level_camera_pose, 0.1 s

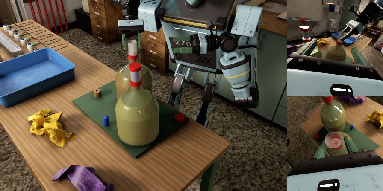R -59 504 1024, 5 77 -63, -100 0 -8, 55. L 128 462 961, -99 7 8, 8 5 100, 110. Base. Camera 837, -1 60 80, 100 2 0
R485626506505577437400500492055 L532616490401507508508505600110 B500500500

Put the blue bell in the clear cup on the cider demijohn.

R483625512505577437400500492055
